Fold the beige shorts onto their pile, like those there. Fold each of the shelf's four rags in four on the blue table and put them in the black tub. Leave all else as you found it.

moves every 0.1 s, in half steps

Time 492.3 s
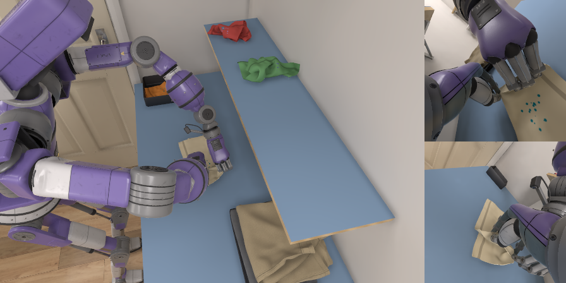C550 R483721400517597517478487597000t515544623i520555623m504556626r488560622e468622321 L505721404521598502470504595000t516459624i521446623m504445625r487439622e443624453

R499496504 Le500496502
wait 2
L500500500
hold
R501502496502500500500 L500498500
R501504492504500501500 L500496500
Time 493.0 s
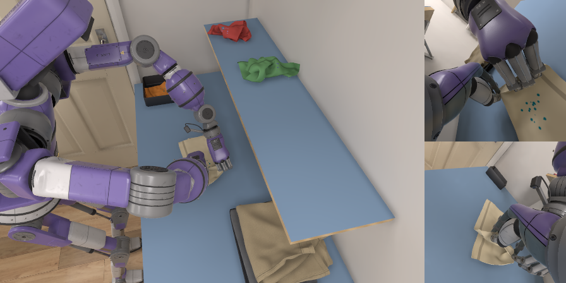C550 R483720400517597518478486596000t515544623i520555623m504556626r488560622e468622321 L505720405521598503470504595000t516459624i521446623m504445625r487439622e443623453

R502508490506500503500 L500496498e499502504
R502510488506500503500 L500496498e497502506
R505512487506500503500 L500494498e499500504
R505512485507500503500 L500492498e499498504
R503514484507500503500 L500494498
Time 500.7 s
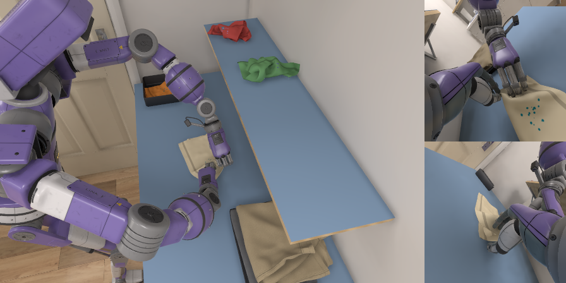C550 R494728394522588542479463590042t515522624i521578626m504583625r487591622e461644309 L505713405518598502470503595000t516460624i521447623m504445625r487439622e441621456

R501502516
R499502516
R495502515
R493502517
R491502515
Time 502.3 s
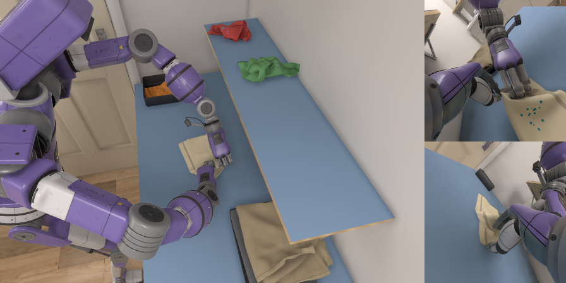C550 R493728395522588542479463590042t515523624i521578626m504583625r487591622e461644309 L505713405518598502470503595000t516460624i521447623m504445625r487439622e441621456

R496496477495498503500
R494494479493498503500
R492492478491502504500
R489488482491508506500
R486486485489510506500
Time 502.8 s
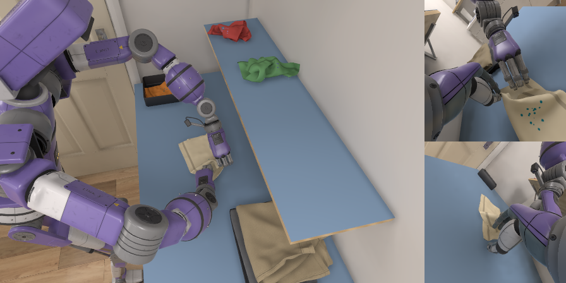C550 R491726389519592535482468593042t515522624i521578626m504583625r487591622e461638305 L505713405518598502470503595000t516460624i521447623m504445625r487439622e441621456

R486486487489512506500
R488484490488514508500
R489486492488512508500
R493486497489510504500
R494490499491508502500
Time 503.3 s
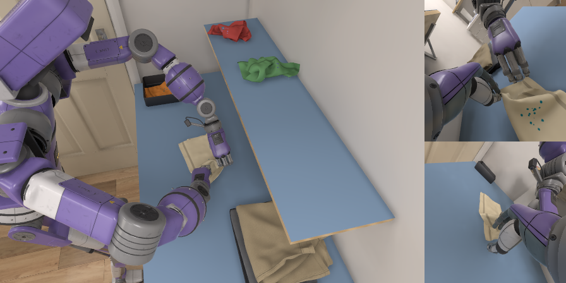C550 R487723386517596523494477597042t515522624i521578626m504583625r487591622e462630303 L505713405518598502470503595000t516460624i521447623m504445625r487439622e441621456

R496494499495504503500
hold
hold
R500500500
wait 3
R502500502
hold
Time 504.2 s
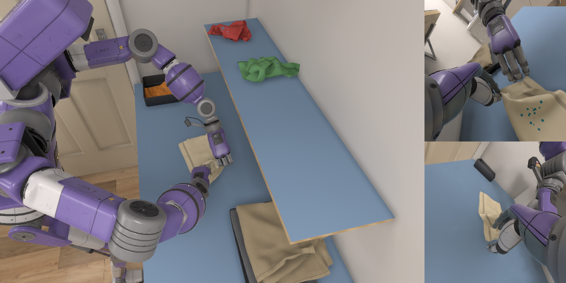C550 R487722386516596521496479598042t515522624i521578626m504583625r487591622e463629304 L505713405518598502470503595000t516460624i521447623m504445625r487439622e441621456

hold
hold
L500504498e497514507
L501510494498500500500e499522504
L503516493e501522496
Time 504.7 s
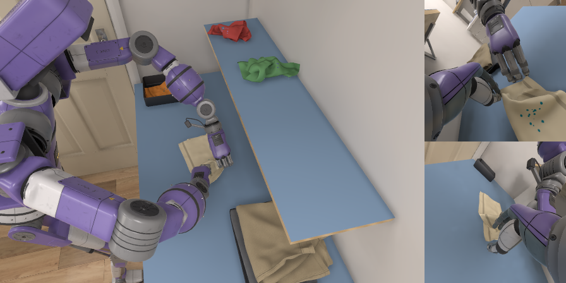C550 R487722386516596521496479598042t515522624i521578626m504583625r487591622e463629304 L505715404518598501470504595000t516460624i521447623m504445625r487439622e441623457

L505520487e501526492
L505524487498500498500e499530494
L505524487e499532494
L504524489499500496500
L505526487
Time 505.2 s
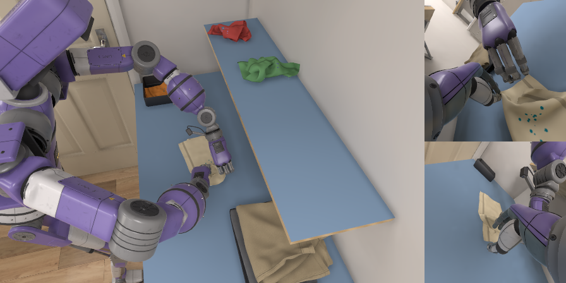C550 R487722386516596521496479598042t515522624i521578626m504583625r487591622e463629304 L506721401520598501470506595000t516460624i521447623m504445625r487439622e441631455

L506526489
L502528488498500498500
L502526488
L504522491
L501516492500500498500
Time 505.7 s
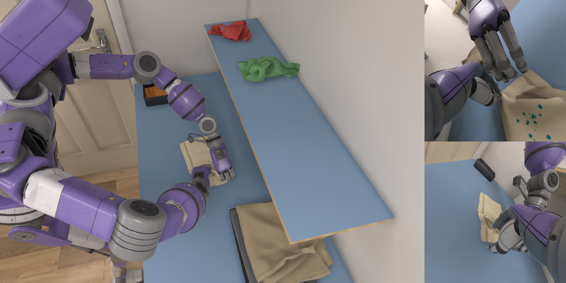C550 R487722386516596521496479598042t515522624i521578626m504583625r487591622e463629304 L507728398521598500470507595000t516460624i521447623m504445625r487439622e441638451

L501512494
L500508498
hold
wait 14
Lt502494498i499508496m500498500r500503500
Lt499511501i499489504m500492500r500497500
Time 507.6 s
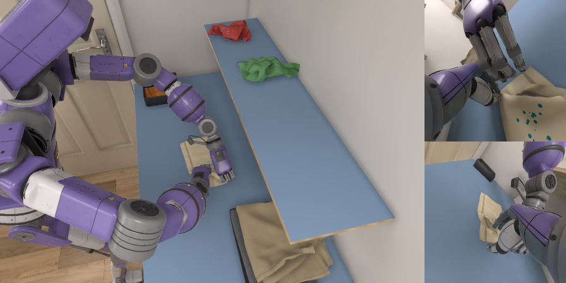C550 R487722386516596521496479598042t515522624i521578626m504583625r487591622e463629304 L508729397522598500470507595000t516460624i521447622m504445625r487440622e441640450

Lt499515501i499485504m500490500r500495500
Lt499516500i499483504
Lt500505500i500495500
Lt500499500i501501499
Li501504499
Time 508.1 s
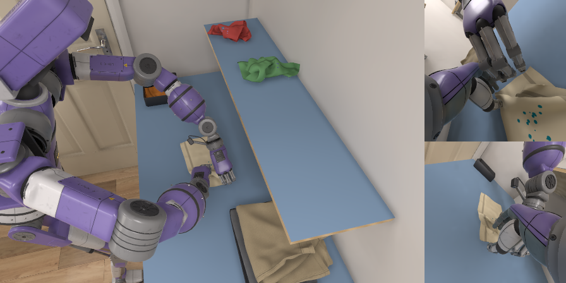C550 R487722386516596521496479598042t515522624i521578626m504583625r487591622e463629304 L507729397522598500470507595024t515473624i521433626m504435625r487435622e441640450

Lt500498500
Li500501500
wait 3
Rt500501500i500496500m500497500r500497500 L500484500
R500500502498500500500t500506500i500490500m500491500r500491500 L498468502
R501498506496498499500t500508500i500487500m500488500r500488500 L492456513498494502500
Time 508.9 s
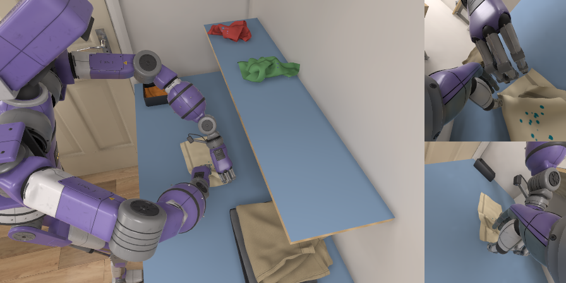C550 R487722386516596520496480598037t515524624i521573626m504579625r488587622e463628304 L507726397522597500470507595022t515472625i521435626m504435625r487435622e441636452

R500498510494498499500t500502500i500492500m500488500r500488500 L483450525497488504500
R502500513494498499500t500502500i500494499m500488500r500488500 L470456541499486504500
R501500514496496501500t500502500i500497500m500495500r500488500 L460466552499484504500
R501500516496496501500i500498500m500495500r500488500 L453480558497482504500
R503500519496498501500i500498500m500499500 L450490560497480506500
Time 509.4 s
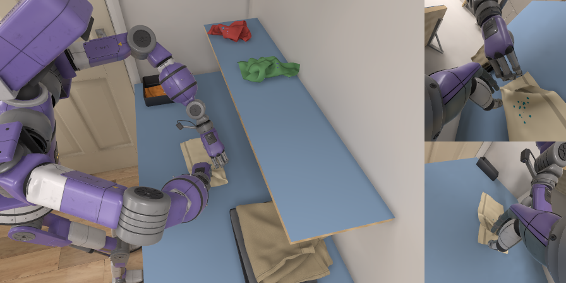C550 R487722390516597517493484599019t515530624i521563626m504565625r487568622e465625311 L498715409520598501457508590022t515472625i521435626m504435625r487435622e437620465

R501504516496498501500t501510497i499493498m500496499 L451500558499480506500
R503504517496498501500t500501500i500499500m500499500 L448504560499480504500
R503504517496498501500i500502500 L447506557499478504500
R503504517496496501500 L444508559499478506500
R503504515496496501500 L447510555499480504500
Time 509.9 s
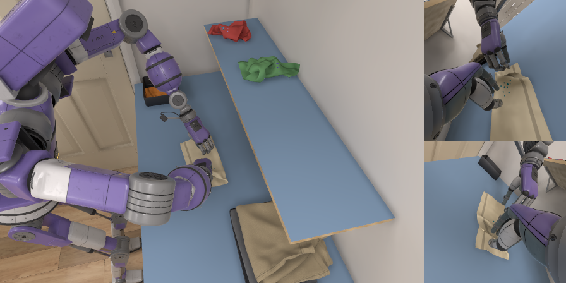C550 R488723394514598513491488599015t515532624i521562625m504563625r488564622e468623319 L484716425515599503439507579022t515472625i521435626m504435625r487435622e429614477

R503504517494498501500 L445514553499478504500e454506550
R503506517494498501500 L443516553497476504500e447516553
R505506515496498501500 L444518551497478504500e444520551
R504508513496496501500 L447526543499482504500e445534545
R502510511498496502500 L455534534499486504500e446540541
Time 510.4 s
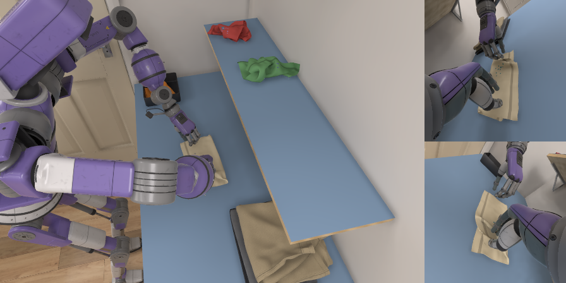C550 R489725398513599509488493599016t515531624i521563625m504563625r488564622e469622328 L469721439511599504424506565022t515472625i521435626m504435625r487435622e414618491

R503510507498498502500 L465534524497490504500e458542527
R503508505498500502500 L477528516498494502500e468534518
L490514508e482520509
Le493508503
L500500500
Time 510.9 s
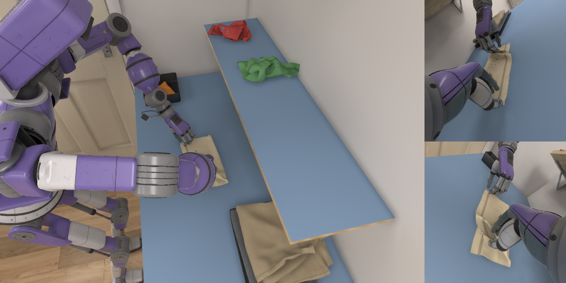C550 R489726399512599507488494599016t515531624i521563625m504563625r488564622e469622331 L463727443510599504421505561022t515472625i521435626m504435625r487435622e407626495

hold
R498500500500498500500
R498500498500496498500 L502502498
R497500495503492494500 L504506499
R495502495504486491500 L504510499
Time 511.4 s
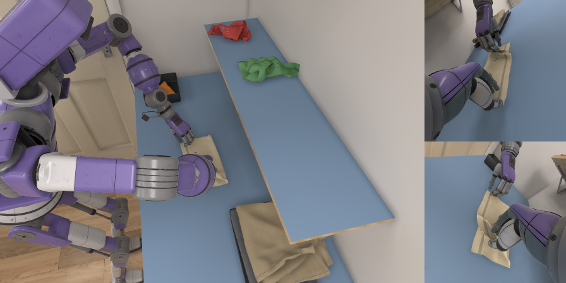C550 R489726399514599509483493598016t515531624i521563625m504563625r488564622e469623330 L464728443510599504421505561022t515472625i521435626m504435625r487435622e408626495

R495504493504480489500 L504512499e498516500
R495508495504480489500 L502514500
R496510497504484491500 L500512500
R496512497503486493500 L498510500
R496514497501492496500 L500506500
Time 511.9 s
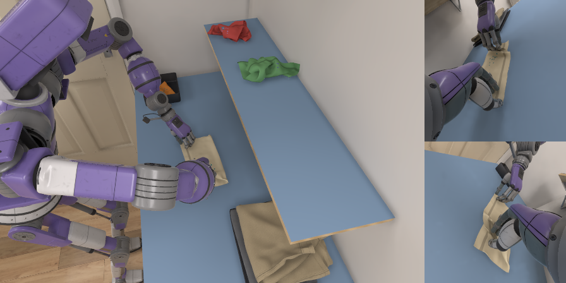C550 R488729398521597515467492594016t515531624i521563625m504563625r488564622e468627326 L464731443510599504421505561021t515472624i521435626m504435625r487435622e407630495

R500512500500496498500
R500510502500498498500 L500506500
R500506500
Lt500499500
hold
hold
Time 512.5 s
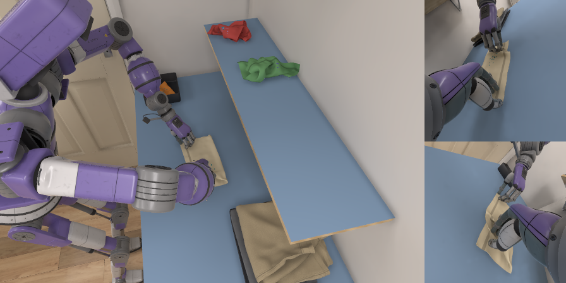C550 R488730398522596516466493594016t515531624i521563625m504563625r488564622e468628326 L464731442509599504421505561022t515472624i521435626m504435625r487435622e408630495

Rt502517496i500485494
Rt503521495i500484494 Lt501499500
Ri499485493
Ri499486492
hold
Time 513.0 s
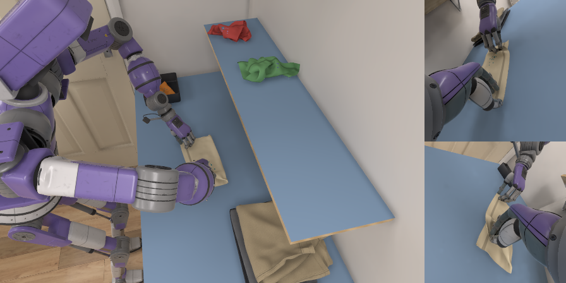C550 R488730398522596516466492594000t516542623i523551620m504563625r488564622e468628326 L464731442509599504421505561022t515472624i521435626m504435625r487435622e408630495

hold
Ri496489494 Lt501498500
hold
hold
Lt501500500i500504500m500504500r500504500
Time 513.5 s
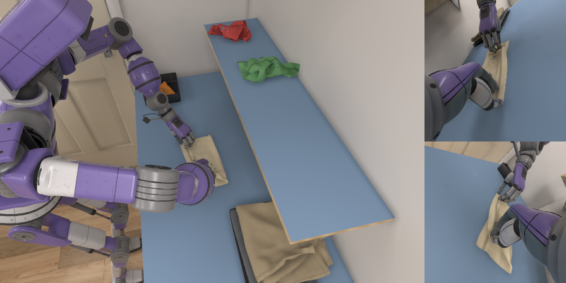C550 R488730398522596516466493594000t511542623i518551620m504563625r488564622e468628326 L464731443509599504421505561021t515471624i521435626m504435625r487435622e408630495

Lt501491500i500507500m500507500r500505500
Lt502489500
hold
hold
hold
Lt501497499
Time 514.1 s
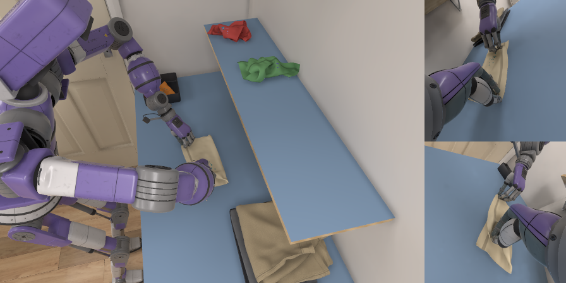C550 R488730398522596516466493594000t511542623i518551620m504563625r488564622e468628326 L464731443510599504421505561006t515463625i521442626m504442625r487440622e408630495

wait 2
Lt501496500i500502500m500503500
Lt502493499i499512495m500504500
Lt505478491
hold
Li500507496
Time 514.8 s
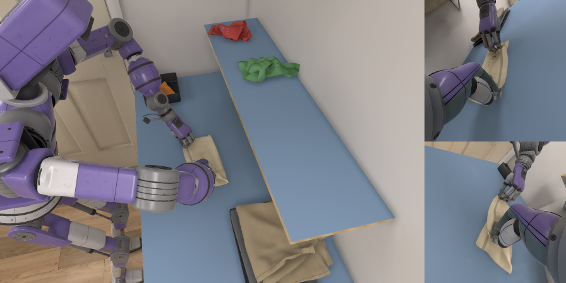C550 R488730398522596516466493594000t511542623i518551620m504563625r488564622e468628326 L464731442510599504421505561000t516455622i521446624m504446625r487440622e407630495

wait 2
Li499511494
hold
Li498512494
Li498512493
Li499513493
hold
R500498500 L500500500i499514493
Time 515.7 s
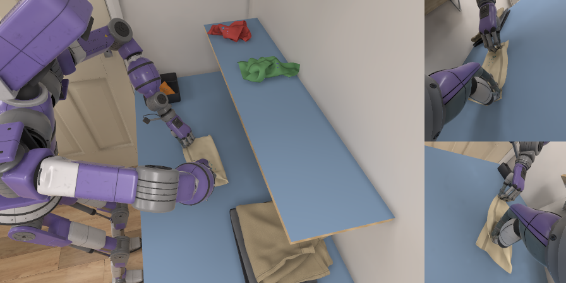C550 R488730398522596516466493594000t511542623i518551620m504563625r488564622e468628326 L464731442510599504421506561000t516454622i523447622m504446625r487440622e407630495

R500494500 L500496500
R500490500 L500492500
R500488500 L500490500t504486494i498513493
R500486500 L502490498
R500488500 L502490498
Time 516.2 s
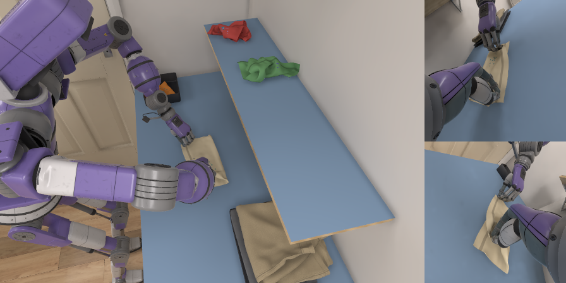C550 R488728398522596516466493594000t511542623i518551620m504563625r488564622e468626326 L464729442510599504421506561000t516454622i521447622m504446625r487440622e407629495

R500490500 L500492500
Li499513493
hold
hold
Li497513493
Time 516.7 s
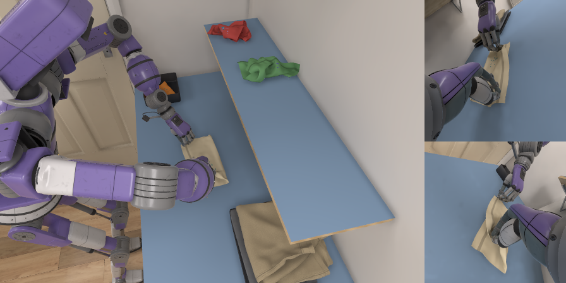C550 R488726398522596516466493594000t511542623i518551620m504563625r488564622e469625326 L464728442510599504421505561000t516454622i523447621m504446625r487440622e407628495

Rt505490501i503511505r500499500 L500500498t500507501i498497503m500495500
R498500500500504500500t506481502i504520506m500504500r500503500 Lt499518502i500488504m500489500r500495500
R498498500500512502500t507479501i505522506 L500500498t499522502i501483504m500486500r500490500
R498496500500520502500t501490501i502509502 L502500498500502500500i500486502m500489500
R500494502500524502500t499500500i500499500 L503500496
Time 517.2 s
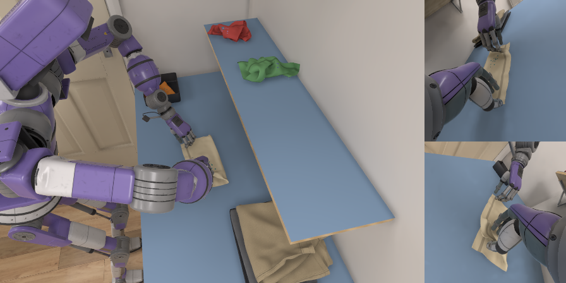C550 R488726398522597513474492596030t517523624i523571626m504566625r487566622e468625324 L464728442510599503421506562028t515474624i522431626m504432625r487432622e408628495

R498496502500526502500t498504500i498496499 L503498496500502500500t500502500
R496496501499530504500i499497499 L503498496500502500500i500500499
R496496499499532504500 L502500498500502500500
R498496500500530502500 L501500496500504500500
R498498500500530502500 L501500496
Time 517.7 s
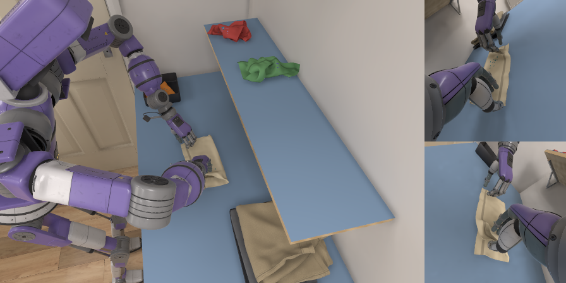C550 R487725398522597507502493600024t515527624i521567625m504567625r487567622e467628317 L465728441510599503423506564031t515477624i521430625m504430625r487430622e409627494

R498500502500530502500 L503498496500502500500
R498500502500530502500 L503498496500502502500
R496500499502530502500 L503500496
R496500499502530502500 L503500496502502500500
R498500500500530502500 L501500496502504500500
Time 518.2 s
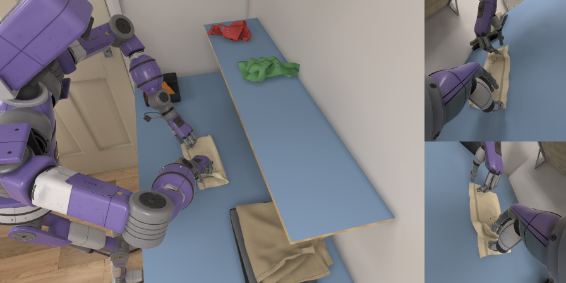C550 R486725397520598500531493595024t515527624i521566625m504567625r488567622e464637312 L466728440509600504424505565031t515477624i521430625m504430625r487430622e411626493

R498500500500530502500 L501498496500504500500
R498500500500530502500 L503498496
R496500501500528500500 L503498496500502500500
R498500502500526500500 L503500496
R498500500502520502500 L503500496500502500500
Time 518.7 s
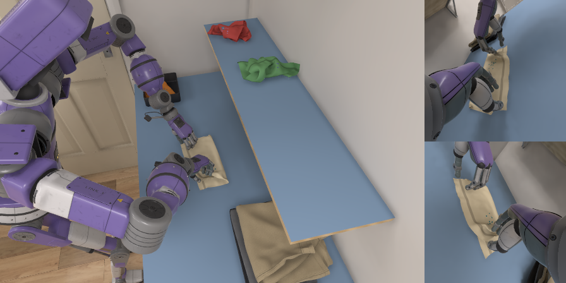C550 R485725397518598495555494583024t515527624i521566625m504567625r488567622e462643312 L466727439509600504426504567031t515477624i521430625m504430625r487430622e412626493

R498500500502514500500 L500500498500502500500
R498502500500508500500
L500500500
hold
hold
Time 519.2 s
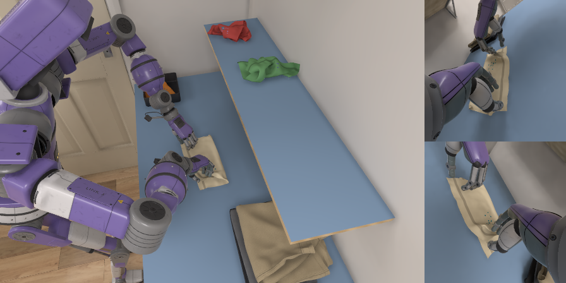C550 R485725397517598494561494579024t515527624i521566625m504567625r488567622e462645312 L466727439509600503426504568031t515477624i521430625m504430625r487430622e412625492

R502502500 L500502502
R502506500 L501504504
R500510500 L501506506
R500510500 L501506504
R500512500 L502508502
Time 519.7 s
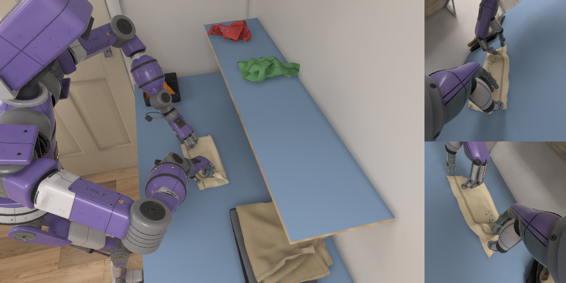C550 R485727397517598494561494579024t515527624i521566625m504567625r487567622e462646313 L467728440509600503426505568031t515477624i521430625m504430625r487430622e412626493

R500514500 L502510502
R500514500 L500512500
R500512500 L500512500
R500510500 L500508500
R500508500 L500508500
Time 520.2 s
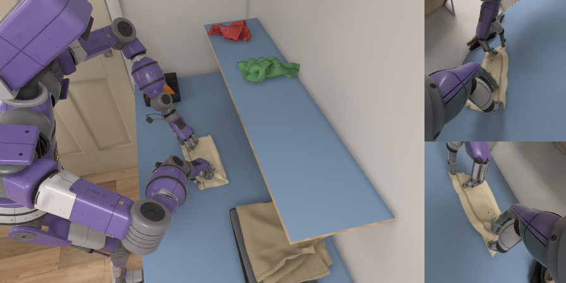C550 R485730397517598494561494579024t515527624i521566625m504567625r488567622e461648313 L467731440509600504426504568032t514477624i521430625m504430625r487430622e412629492

hold
L500508502t501499500
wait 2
Rt500507500i500493500m500493500r500493500 Lt501499500
Rt503523496i500484495m500492501
Rt503522496i500484495m500492501 Lt501498500
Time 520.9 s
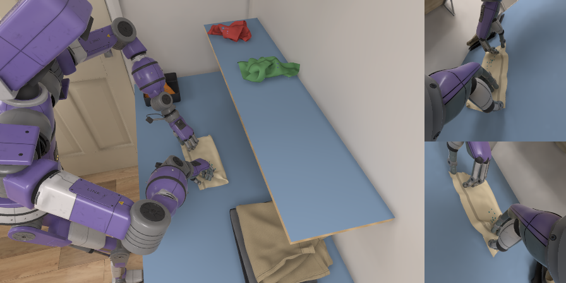C550 R485730397517598494561494579010t516535624i521559624m504561626r487562622e461649314 L467731440509600504426504568032t515477624i521430625m504430625r487430622e412628492

Ri499485493m500493499
Ri499487494m500495499
hold
hold
Lt501498501
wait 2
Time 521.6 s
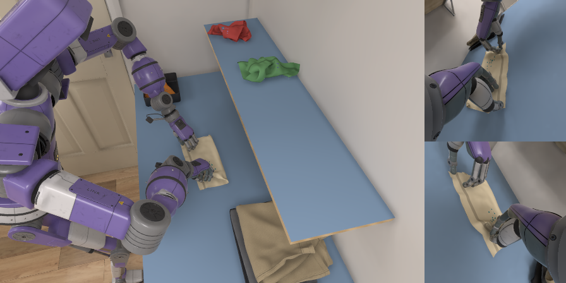C550 R485730397517598494561494579000t516542623i522551621m504554625r488560622e461649313 L467731440509600504426504568031t515476625i521430625m504430625r487430622e412628492

Lt501498500
hold
Li500508500m500508500r500507500
Lt502486499m500509500r500510500
Lt502484499i500508501m500509500
Li500505500
hold
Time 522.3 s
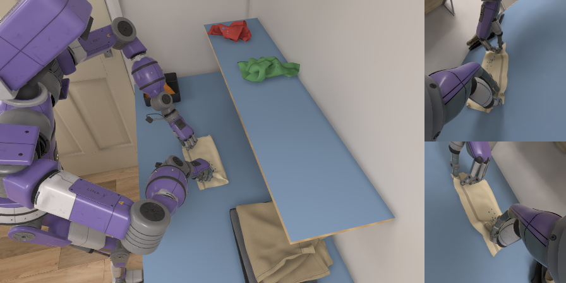C550 R485730397517598494561494579000t516542623i522551621m504554625r488560622e461649314 L467731440509600504426504568012t515466625i521439626m504440625r487440622e412628492

hold
Lt502495499
hold
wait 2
Li499515494m500505500
Lt505478492
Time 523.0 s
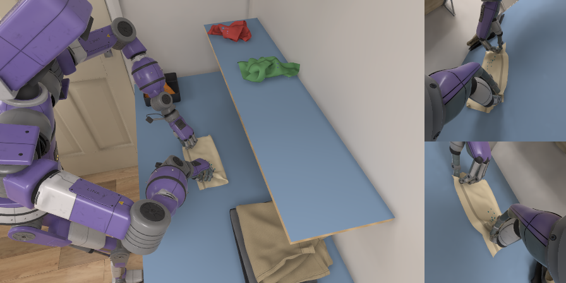C550 R485730397517598494561494579000t516542623i522551621m504554625r488560622e461649313 L467731440509600504426504568003t516463625i521448623m504443626r487440622e412628492

Li499513494
Li500509495
hold
Li499510494
hold
Lt503481493i498511494
Lt504481493
Lt504481492
Lt504481492
hold
Lt504480492
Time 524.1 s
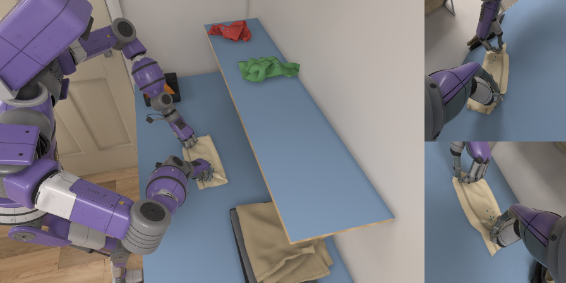C550 R485730397517598494561494579000t516542623i522551621m504554625r488560622e461649313 L467731440509599504426504568000t517459624i522447622m504446625r487440622e412629492

R502492500
R502486500
R500482500
R500484498
R500490498
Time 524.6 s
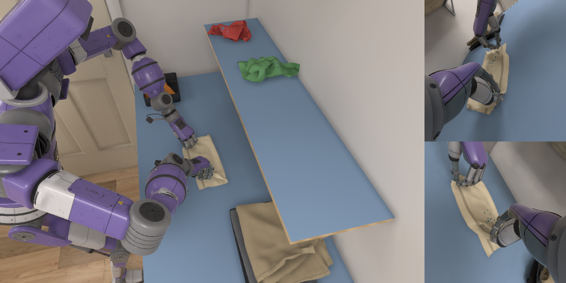C550 R485726397517598494561494579000t516542623i522551621m504554625r488560622e461647313 L467731440509599504426504568000t517458624i522446622m504446625r487440622e412629492

Lt504480492
hold
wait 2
R502500500500494500500t499491501i500507504m500505500
R504498501500488500500t498485501i499515504m500511500r500506500
R504496501500482500500t498483501i500518503m500514500r500510500e508478500
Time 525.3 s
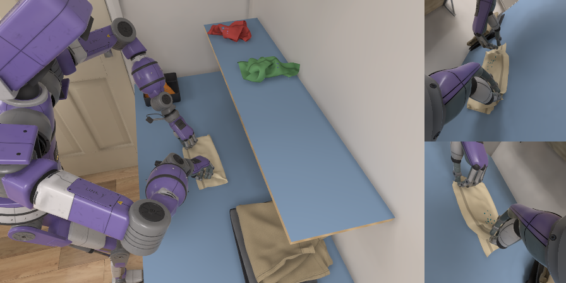C550 R486726397518598495557494582007t516536624i522557624m504559625r487561622e462645312 L467731440509599504426504568000t517458624i522446622m504445625r487440622e412629492

R504496501500476502500t499488501i499512501 Lt504480492
R506496501500472502500
R504496501502472502500
R504496503502470502500
R506498503502470502500
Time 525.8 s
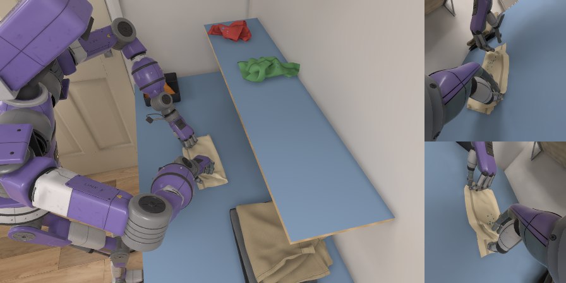C550 R487725397517599500535494594030t515524625i521569625m504569625r487570622e464638312 L467731440509599504426504568000t517458624i522446622m504445625r487440622e412629492

R506500503500470502500
R504502501500470502500 Lt504480492
R506500501502472502500
R506500501500474502500
R504500501500480502500
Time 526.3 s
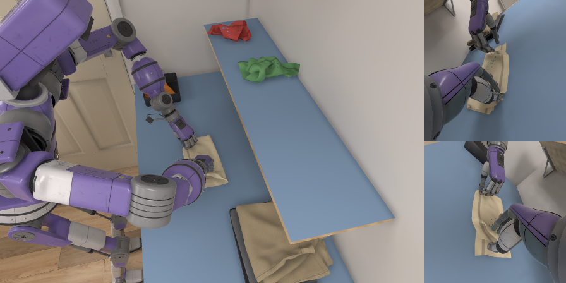C550 R488725398515599505508494599030t515524625i521569625m504569625r488570622e468627320 L467731440509599504426504568000t517458624i522445622m504446625r487440622e412629492

R504500501500486502500
R502500498500492502500
hold
R500502500
hold
hold
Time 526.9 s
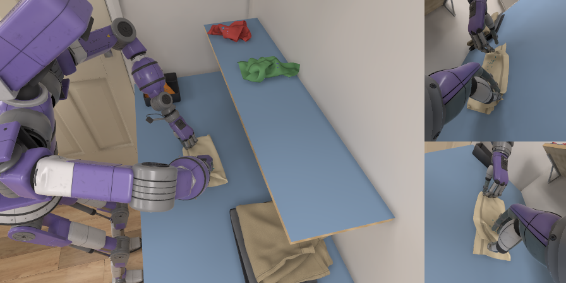C550 R488725398514599506501494600030t515524625i521569625m504569625r487570622e469623324 L467731440509599504426504568000t517458624i522445622m504445625r487440622e412629492

hold
R498500502500496498500
R497502504501490496500
R495504503499482496500
R493506503499478494500
